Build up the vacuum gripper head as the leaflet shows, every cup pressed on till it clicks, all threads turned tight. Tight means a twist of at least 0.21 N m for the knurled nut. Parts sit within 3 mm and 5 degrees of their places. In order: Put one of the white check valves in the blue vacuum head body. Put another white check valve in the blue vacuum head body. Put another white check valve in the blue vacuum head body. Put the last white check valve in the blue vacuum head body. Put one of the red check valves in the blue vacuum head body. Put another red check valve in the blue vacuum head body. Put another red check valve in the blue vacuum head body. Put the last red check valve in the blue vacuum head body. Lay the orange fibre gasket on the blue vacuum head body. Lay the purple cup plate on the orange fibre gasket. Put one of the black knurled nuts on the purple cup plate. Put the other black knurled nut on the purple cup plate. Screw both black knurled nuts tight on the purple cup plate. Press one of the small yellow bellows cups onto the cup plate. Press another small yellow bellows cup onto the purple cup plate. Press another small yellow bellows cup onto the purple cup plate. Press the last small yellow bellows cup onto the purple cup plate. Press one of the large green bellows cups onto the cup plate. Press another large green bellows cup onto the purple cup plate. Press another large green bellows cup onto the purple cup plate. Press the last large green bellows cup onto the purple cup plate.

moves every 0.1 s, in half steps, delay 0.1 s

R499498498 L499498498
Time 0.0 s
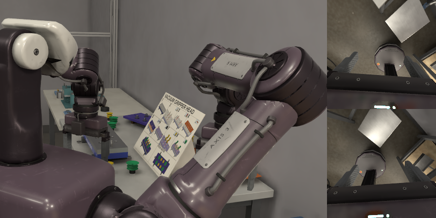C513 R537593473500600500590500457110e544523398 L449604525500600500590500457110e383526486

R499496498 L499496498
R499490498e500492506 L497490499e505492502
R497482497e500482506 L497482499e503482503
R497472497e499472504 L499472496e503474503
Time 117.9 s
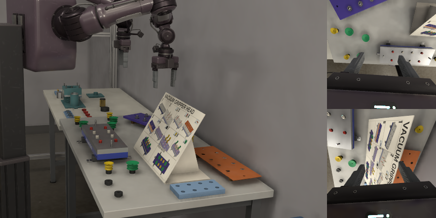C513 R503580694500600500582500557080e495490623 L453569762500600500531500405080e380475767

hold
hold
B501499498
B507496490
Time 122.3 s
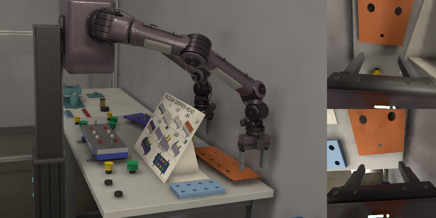C513 R587640618500600500592500538080e525530598 L547639713499600499408499461080e484529731

R494494502500500500500
hold
hold
hold
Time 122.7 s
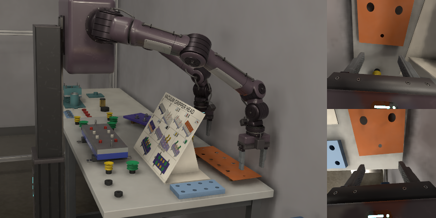C513 R587640619500600500592500539080e525530599 L546640714500600500408500461080e484530731

R491498499
hold
hold
hold
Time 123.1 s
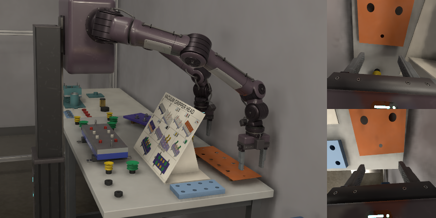C513 R587640619500600500592500539080e525530598 L547640713500600500408500461080e484530730

R494516500 L496516501
R496536499 L496536501500502500500
R496542501 L496544499
R498538501 L496540501
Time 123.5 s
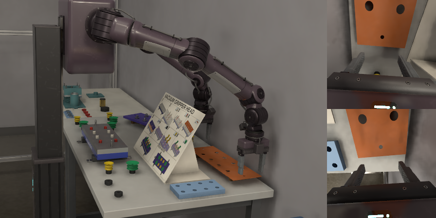C513 R587645619500600500592500539080e524534601 L547645714500600500408500461080e484534727

R496532499 L494532502
R492522503 L494524500
R488508508 L495512493
R484498514 L497500486
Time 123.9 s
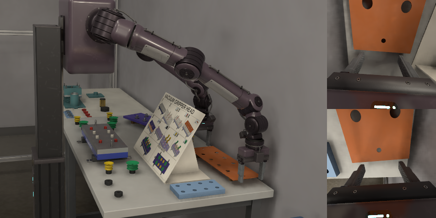C513 R587653619500600500592500539080e522542610 L547653713500600500408500462080e483541719

R485494512 L499496485
R486496514 L499496485
R485496518
L495496487
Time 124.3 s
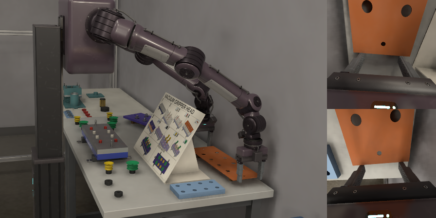C513 R587652620501600498592500538080e522542609 L548653712499600501408500462080e482545713

hold
hold
R485488518 L495486487
R485478518 L495476485
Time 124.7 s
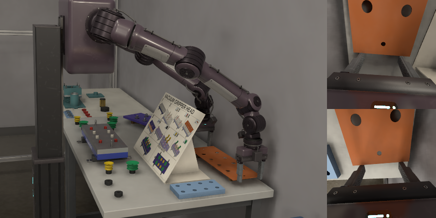C513 R587652620501600498592500538080e522542609 L548653712499600502408500462080e481545712

R485464516 L495462485
R483450519 L493450487
R478428521 L490426491
R470410523505500502500 L485406493
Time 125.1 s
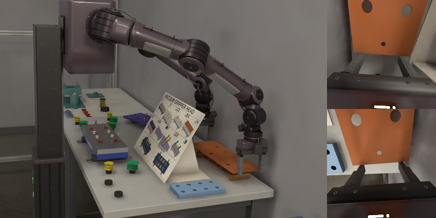C513 R586644620501600498592500538080e524535602 L548644712499600502408500462080e484537722

R465396527 L479392495
R461392529 L475390496493500498500
R461390529505500502500e495438463 L476388498e487432553
R461390529e494442470 L477388500494502500500e486432543
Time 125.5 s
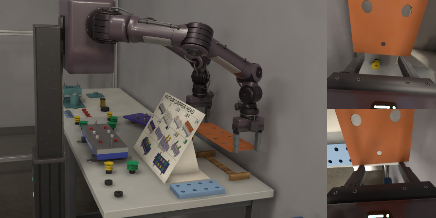C513 R581622622501600498593500538080e524520588 L543622715500600502407501462080e482522740

R461392529505500502500e491448476 L476390498e482438534
R461392529e490452478 L476392498e479440531
R462392531e488444485 L476390498e476430523
R461394529504500501500e487436494 L476392498493502498500e476420515
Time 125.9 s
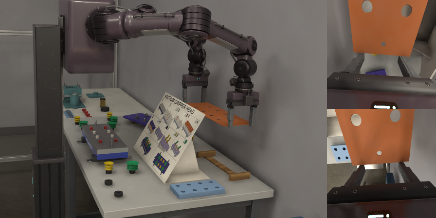C513 R574599625501600498593500537080e522507579 L537599718499600502407500463080e477506750

R463402528e487436500 L478400497e475426507
R469418526e487444507 L482418496e479442501
R478452523e494466508 L490452491e490468495
R490482519 L500480487496500499500e502492493
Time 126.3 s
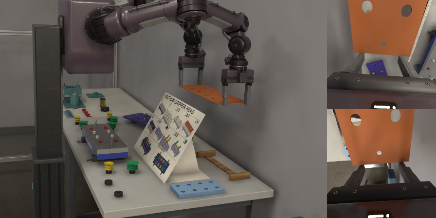C513 R569580627501600497593500536080e518494577 L533580720500600502407500464080e471490754

Le506504494
hold
hold
hold
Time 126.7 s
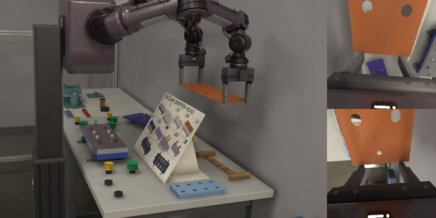C513 R569580627500600497593501536080e518492578 L533580720499600502407500464080e470489753

B495504500
B488509500
B480515500
R483490519506498500500 B473521500
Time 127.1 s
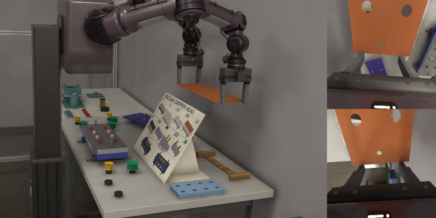C513 R566581628500600497593501536080e515492578 L530580721499600502407500464080e467489754

R483490519 B465527500
B460531500
B455534500
B452537500
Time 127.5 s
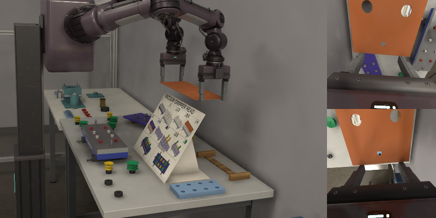C513 R545580634500600498593500536080e497492583 L509580728499600502407500464080e449488760

B449539500
B448540500
L501496485 B448540500
B449540500
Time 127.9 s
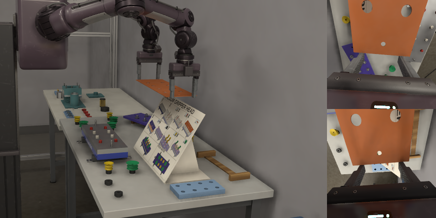C513 R518580643500600498593500536080e470492592 L482580736499600502407500464080e422489768

B450538500
B454535500
B459531500
B464527500
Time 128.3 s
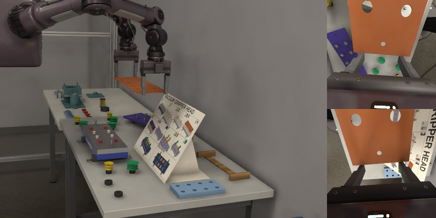C513 R491579651501600498593500536080e443492600 L455580744499600502407500464080e396489776

B470523500
B478518500
B486511500
B493505500
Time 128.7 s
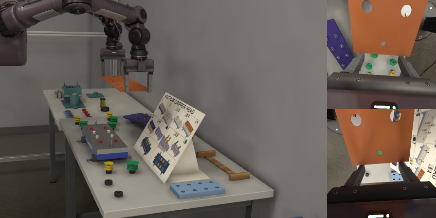C513 R476579656501600498593500536080e427492606 L441580749499600502407500464080e380489781

hold
hold
hold
hold
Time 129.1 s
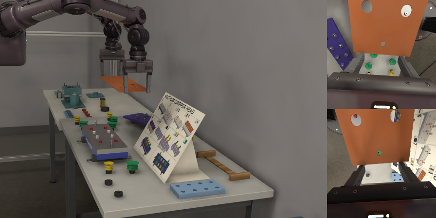C513 R477580656500600498593501536080e425492606 L441580749499600502407500464080e378489781

hold
hold
hold
hold
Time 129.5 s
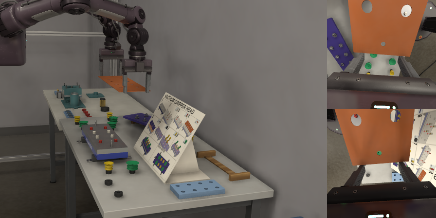C513 R476580656500600498593500536080e425492606 L440580749499600502407500464080e377489782

hold
hold
hold
hold
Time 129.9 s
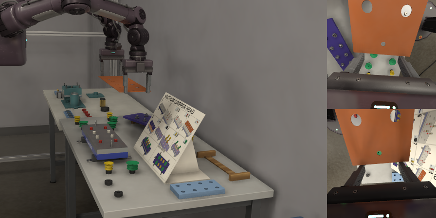C513 R476580656500600498593501536080e425492606 L440580749499600502407500464080e377489782

hold
hold
hold
R476524521504500501500 L488524490
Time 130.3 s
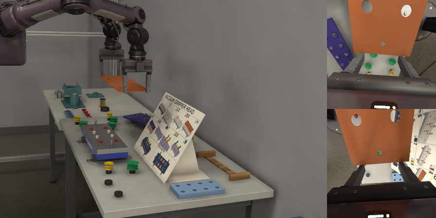C513 R476580656500600498593500536080e425492606 L440580749499600502407500464080e377489782

R458554526 L470554494
R444572528 L459572498
R438582529506500500500 L455580499492502496500
R436588529 L453586498
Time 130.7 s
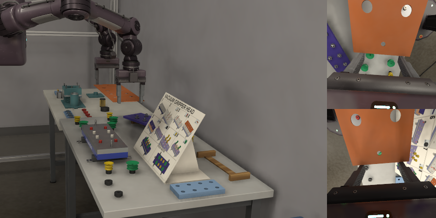C513 R468593657500600497594501535080e425497604 L433593751499600502406500465080e376494786

R438588529506500500500e511536507 L453588498e494544519
R440588528 L454588497495502498500
R446586526 L458584496
R456572524507500502500 L468572492
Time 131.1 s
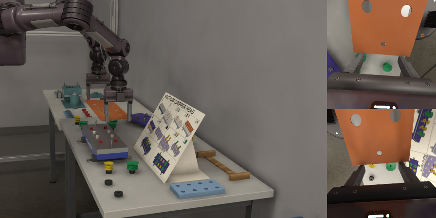C513 R457613660501600497594500534080e427505604 L422613754499600502406500466080e374503792

R468554522e506542506 L481554490
R481528518e503530501 L493528487
R488508515e501514504
hold
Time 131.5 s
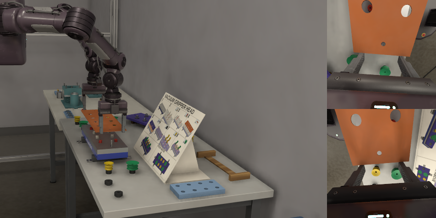C513 R452624661500600498594501533080e428513605 L418624755499600502406500467080e373510793

hold
hold
R497516514 L504516482
R500536513504498501500 L508536480
R502542512 L510540480
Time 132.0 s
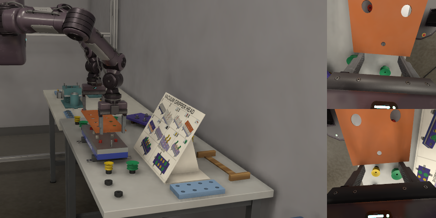C513 R452625661500600498594500534080e428514605 L418625755499600502406500466080e374511793

R503538514 L510534480495498498500
R498522513 L506520481
hold
hold
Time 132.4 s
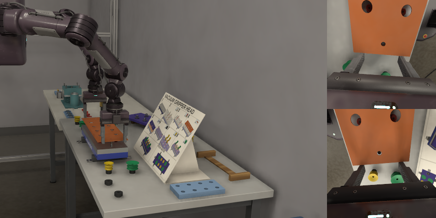C513 R454634660500600497594501534080e429518608 L420634754499600502406499466080e376517791

hold
hold
R493496517
hold
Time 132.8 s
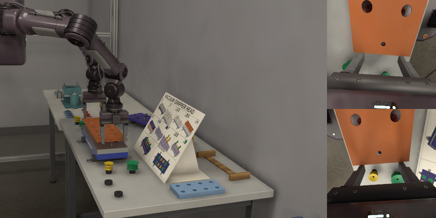C513 R454634660500600497594500534080e429518608 L419634754499600502406500466080e376517791

R493498517 L505496485
R493500517 L505498485
R493502517 L503502484
R493506517 L503504484
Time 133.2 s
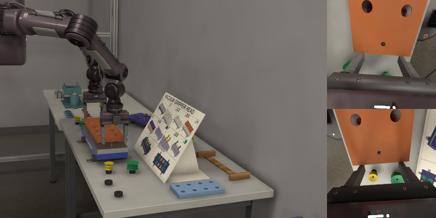C513 R454634660500600497594500534080e429519608 L420634754499600502406500466080e376517791

R493506517 L503506484
R491506516 L503506484
R491506516 L503506484e501516497
R493506515 L503506484e496524501
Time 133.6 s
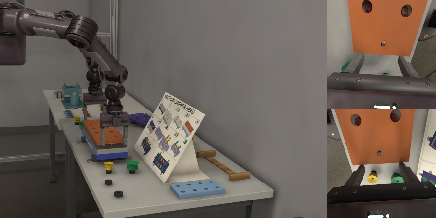C513 R454636660500600497594500534080e429520609 L420636754499600502406500466080e376519790

R493506517 L503504484e496524501
R492506518 L503504484e499520498
R491508516 L503506484
R498498501500500500500 L498496501500500500500
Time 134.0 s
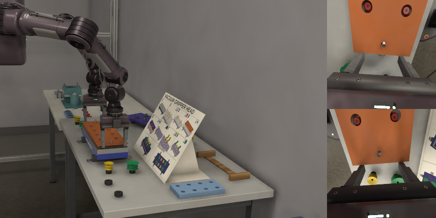C513 R454638660501600497594500534080e430521610 L420638754499600502406500466080e375523791

hold
hold
hold
hold
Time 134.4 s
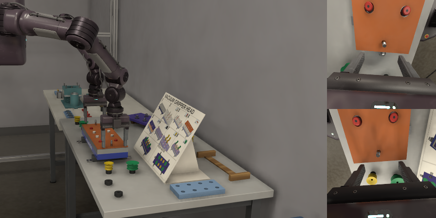C513 R455638660500600497594501534080e430521610 L420638754499600502406500466080e375523791

hold
R498498488504500501500 L492498507497500499500
R499494479e488506472 L490494514495500498500
R500474481504500501500e487502469 L492474513
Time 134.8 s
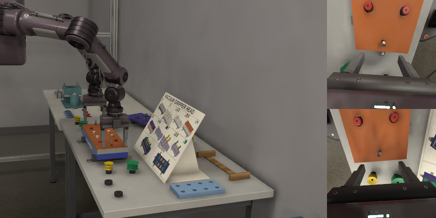C513 R454638659500600499594500534080e429521608 L419638755499600501406500466080e374522792

R497454492502502499500 L494454508499502498460e493470511
R495450517500506500500 L499452503499504498460
R493454541500510500460 L504464499500504500460
R489460565500514500460 L503480501
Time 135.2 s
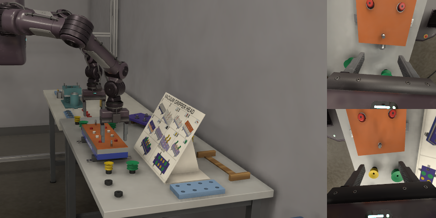C513 R454630658500600501595500532080e427518603 L419630756501600500406501467080e371517795

R487464581498518501460 L501494502500502500466
R485466588498522501500
R483468589500522500500
R483474578500518500466
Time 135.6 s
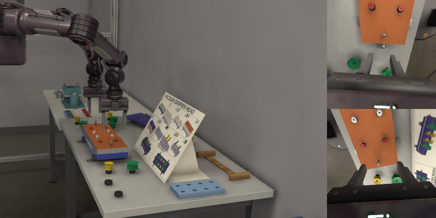C513 R452622675500600500598500519066e431518613 L420628756501600500405501469040e371516795

R488478562500514500500
R492488532500508500500e506496536
R496496508
hold
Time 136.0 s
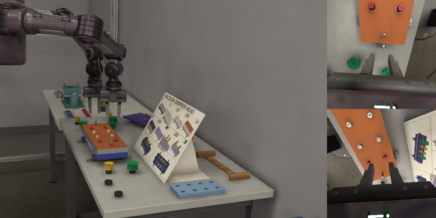C513 R450617689500600500600500508032e433518623 L419628757501600500405501469032e372515795

hold
hold
hold
hold
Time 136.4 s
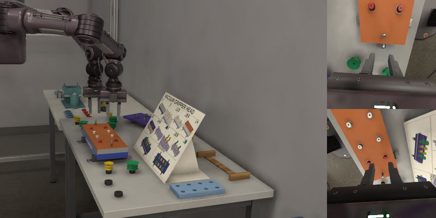C513 R450617688500600500600500508032e433517623 L419628756501600500405501469032e372515795

hold
R500498500
R502498499 L500500500
hold
hold
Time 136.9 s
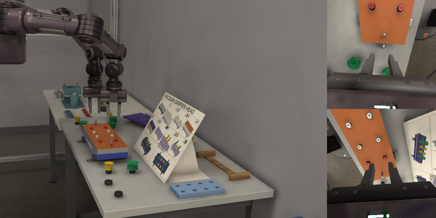C513 R450617689500600500600500508032e433517623 L420628757501600500405501469032e372515795

L497498499
hold
B502500502
B506500506
B513500513
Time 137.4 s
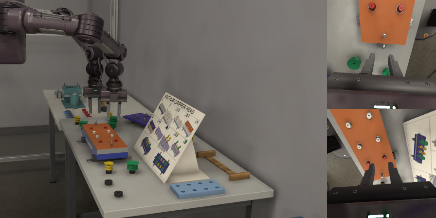C513 R450617689500600500600500508032e434517624 L420628757501600500405501468032e372515795

B520500519
B526500525
B531500531
B536500536
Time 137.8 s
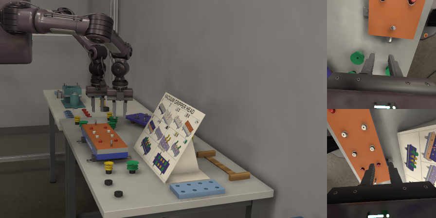C513 R457617699500600500599500514032e444517633 L423628765501600500407501463032e373515800

B539500539
R496498499 B542500541
B543500543
B544501544
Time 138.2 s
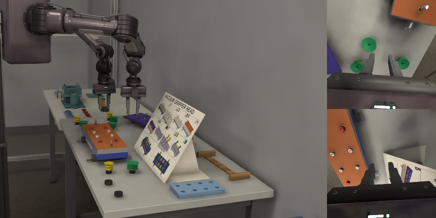C513 R471617721500600500597500526032e465517654 L428628782501600500412501452032e375515812

B543501543
B541501541
B539500538
B535500534
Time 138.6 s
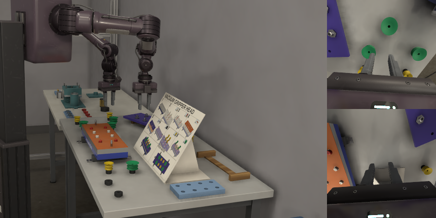C513 R482618748500600500592500538032e485517681 L432628803500600500419500441032e374515825

B530500530
L497498497500500500500 B524500525
B518500519
B512500512
